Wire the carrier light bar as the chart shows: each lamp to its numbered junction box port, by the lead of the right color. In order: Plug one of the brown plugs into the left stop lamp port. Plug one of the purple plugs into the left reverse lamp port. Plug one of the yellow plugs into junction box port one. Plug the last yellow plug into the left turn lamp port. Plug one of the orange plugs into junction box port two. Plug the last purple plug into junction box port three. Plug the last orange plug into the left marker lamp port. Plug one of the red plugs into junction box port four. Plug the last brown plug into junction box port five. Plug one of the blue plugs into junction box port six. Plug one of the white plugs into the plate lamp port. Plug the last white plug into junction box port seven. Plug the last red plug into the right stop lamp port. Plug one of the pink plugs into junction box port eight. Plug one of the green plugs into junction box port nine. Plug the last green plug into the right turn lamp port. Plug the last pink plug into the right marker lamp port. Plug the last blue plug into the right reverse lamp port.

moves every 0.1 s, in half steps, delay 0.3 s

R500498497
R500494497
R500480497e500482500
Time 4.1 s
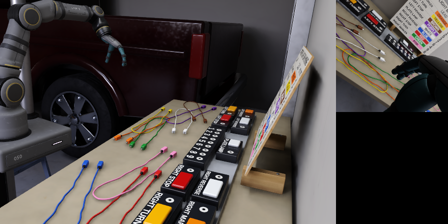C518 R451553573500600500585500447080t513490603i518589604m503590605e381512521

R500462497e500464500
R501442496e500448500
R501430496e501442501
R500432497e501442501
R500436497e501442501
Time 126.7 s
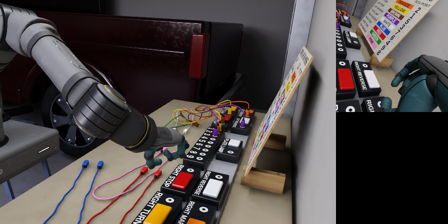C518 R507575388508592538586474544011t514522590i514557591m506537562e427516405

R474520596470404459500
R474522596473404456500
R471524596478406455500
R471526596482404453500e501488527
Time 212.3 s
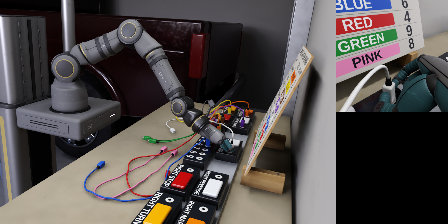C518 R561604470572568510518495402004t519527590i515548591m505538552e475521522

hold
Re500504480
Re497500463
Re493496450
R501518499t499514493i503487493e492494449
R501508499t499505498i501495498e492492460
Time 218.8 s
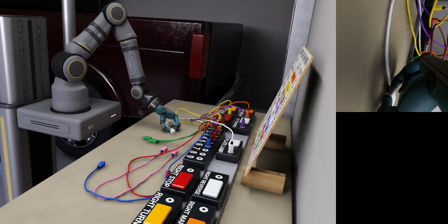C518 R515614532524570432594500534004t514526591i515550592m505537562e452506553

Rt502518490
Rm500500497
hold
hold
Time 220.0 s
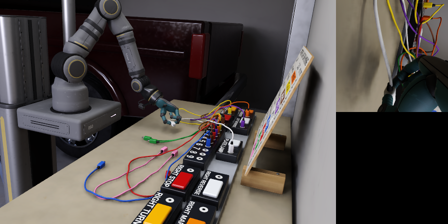C518 R516604530523570432595500532003t515527590i515549592m506537554e445499547

R522436343500520500500
R526446330499520499500
R533456323499518499500
R540464319499518499500
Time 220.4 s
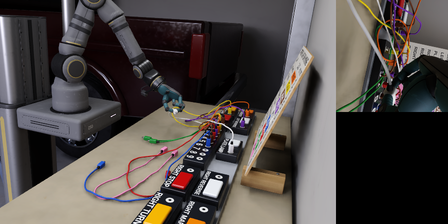C518 R517588515516570430597500523004t515527590i515549592m506538552e436491534

R550472318501516499500
R555480325507516493500
R547488360526526480500
R537494404545540466500
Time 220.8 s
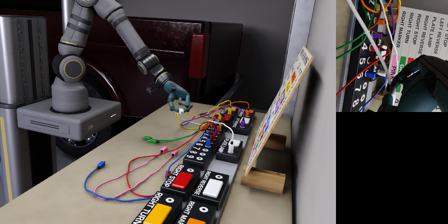C518 R521580488509570429599500513004t515527590i515549592m506538552e436490529

R524496453561550454500
R517498486568556447500
R511500506572558445500
R510504513574560444500
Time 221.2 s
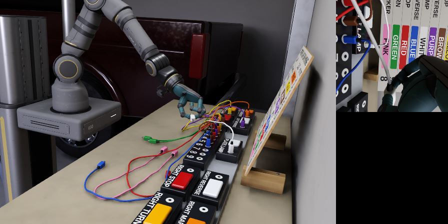C518 R528578465506576435600492500004t515527590i515549592m506538552e445494523

R508510517574560444500
R510514518574560444500
R510520518572558445500
R507526518572556448500
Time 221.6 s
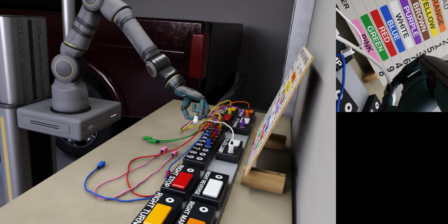C518 R530579465515592464588471463004t515527590i515549592m506538552e445494518

R506530517567552451500
R506532514561548456500
R506534511554542461500
R506538511548538466500
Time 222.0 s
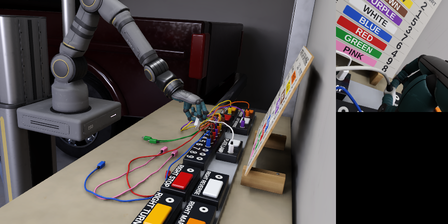C518 R533581469536593492561470427004t515527590i515549592m506538552e445494513

R504542510543534469500
R503548508538530473500
R503554506531524478500
R501556504523518483500
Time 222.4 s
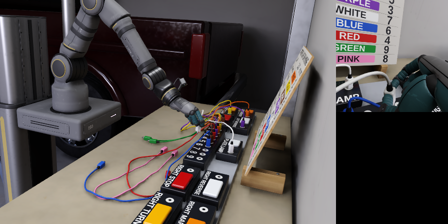C518 R534586471557582507535484408004t515527590i515549592m506538552e447496509

R501542501514512489500
R501524501
R500510500t502519489i504481488
hold
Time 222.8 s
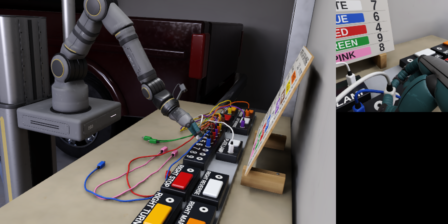C518 R535594473568572512520498402004t515527590i515549592m506538552e451500504

hold
Rt503520488
R503500497
R514500494i504481486
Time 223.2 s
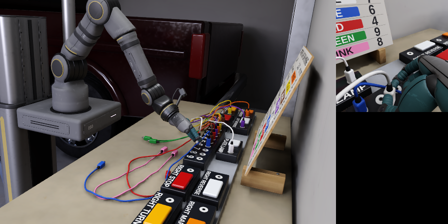C518 R535597473571570512517500402004t514527591i515549592m506538552e453502502

R528500492497500500500
R535504490494500500500
R533508490493500499500
R521510493
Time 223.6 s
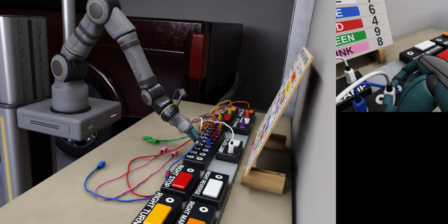C518 R536597473571570512517500402004t514527591i515549593m506538552e453502502

hold
R506508497499500499500
R501510499
R501512499
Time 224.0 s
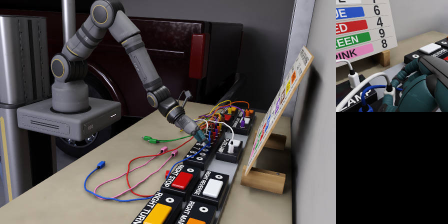C518 R540598471571570511517497402004t514527591i515549593m506538552e456505502

R500512497
R500512497
R500514497
R501514499
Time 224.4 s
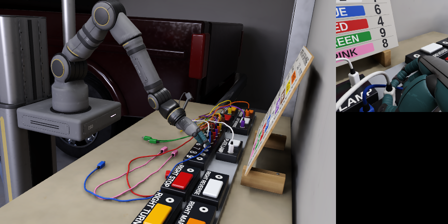C518 R541599471571570510517496402004t515527591i515549593m506538552e457506501

R500516500
R500518500
R500520500
R500522500
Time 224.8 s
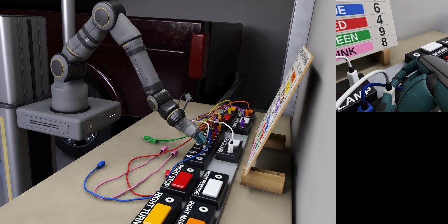C518 R541600471571569510517496402004t516527591i515549592m506538552e458507501

R500524500
R503526500
R501524499
R501526499
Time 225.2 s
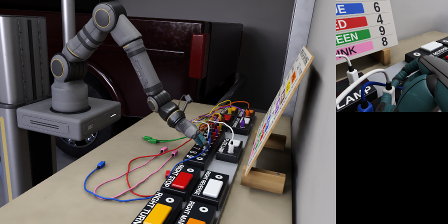C518 R541601471571569510517496402004t517527590i516549592m506538552e458507500

R501526499
R503526500
hold
hold
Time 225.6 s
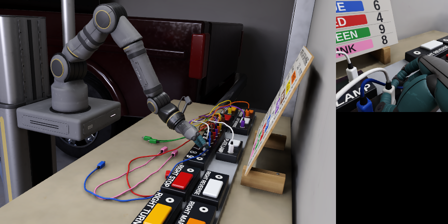C518 R541602471572569510518495402004t518527590i516549592m506538552e459508500

hold
R501510499t500520489i504482488
R500500500t499515493i502487493m500499502
R500496500t497505499i500499498m500498506
R501496499t496497501i499507500m500500507
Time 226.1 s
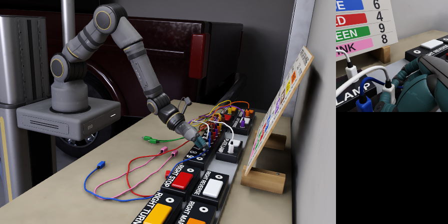C518 R541603471572569509517495402004t519526590i516548591m506538552e459509499

R501496499t495495501i498509500m500501507
R497494497t496494501i499509500m500500505
R484490496t498496500i499507501
R466482494t499499499
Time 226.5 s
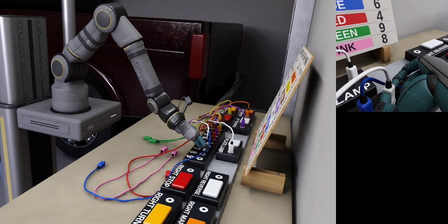C518 R541603471571570510518496402004t517527590i515550591m506536557e459508500

R439468490t500501499
R417450487
R407432485i500499500
R410416485i500497500
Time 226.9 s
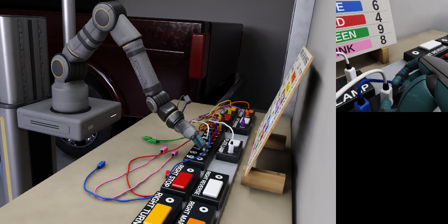C518 R539601471571570510517496402014t514521591i514559591m506536562e457506500

R427400488
R445390490
R466394494
R480408497
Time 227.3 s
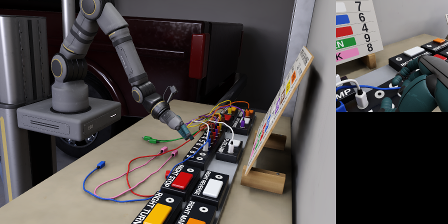C518 R526592469571569510517496402012t514522590i514559592m506536562e446497503

R492438500
R497466500
R500486500
hold
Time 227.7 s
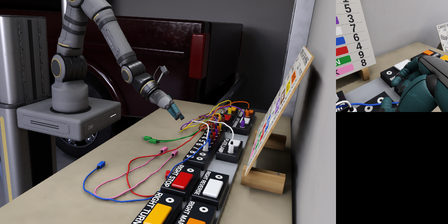C518 R519576468571569510517496402011t514522590i514557592m506536562e431490513

hold
hold
hold
Rt501498504i500503505
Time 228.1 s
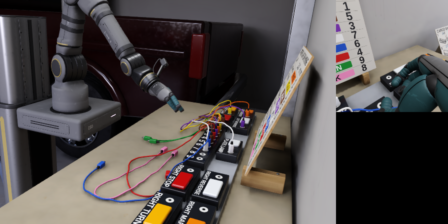C518 R519572468571570510517496402011t514522590i514557592m506536562e428489516

Rt501489511i498513512
Rt501476514i498525513
Rt500473510i499525507
Rt499477503i501519500
Rt498487499i501509498
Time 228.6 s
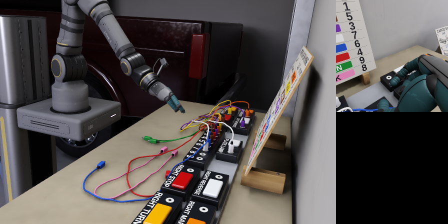C518 R519572468571570510517496402021t515517597i513565601m506536562e428489516

hold
hold
hold
hold
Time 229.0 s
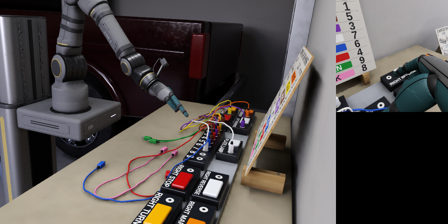C518 R519572468571570510517496402059t514491604i513588604m506536562e428489516

R490502473499508507500t500507501i500498501
R478504446496514516500t500513501i500492501
R465508414496522524500t500516501i500489501
R454512391496528530500t500513500i500488501
R447518378500528531500t500512500i500492499
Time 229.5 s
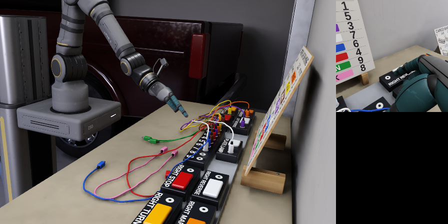C518 R518572467570571509516496401057t513493604i513588604m506536562e428489516

R444524372500528531500t500514500i500491499
R445532371501526530500t500515500i500489500
R445540371503526528500i500488500
R447552375506526528500t500502500i500488500
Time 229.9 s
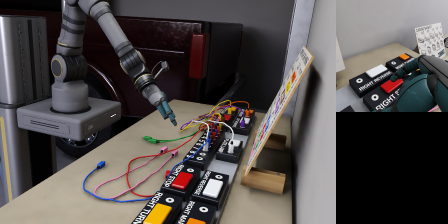C518 R510574450559580499503496400033t513509604i513574605m506536562e430489513

R448564382507526527500t500502500i500495500
R455582395508524525500t500502500i500495500
R462598411507522521500t500503499i500497499
R472602435506516517500t501513496i502486496m500500498
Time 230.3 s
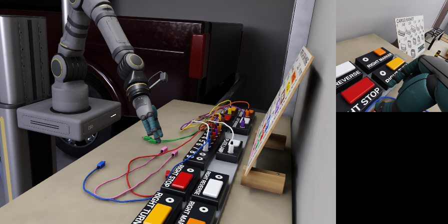C518 R501581430546589493489498401015t513520605i513561605m506536562e437493506

R482592456503510511500t500501500i500498500m499500500
R490564476t500509498i501491498m500500499
Rt499494502i499505502m500500501
hold
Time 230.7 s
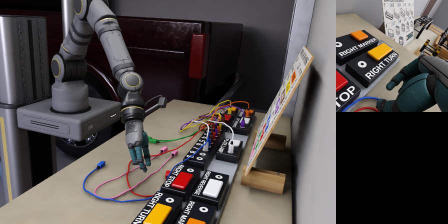C518 R495596417535593493478500402004t514527603i514552603m506536561e445500495

hold
R500500500
hold
hold
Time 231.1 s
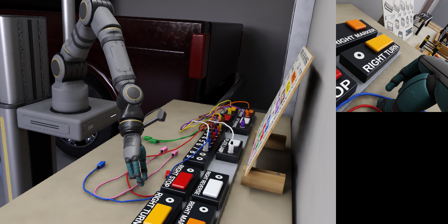C518 R494602415533594492477500403008t513524604i513555605m505536562e449505492

R500512500
R501526501500502500500
R504542501
R506548503
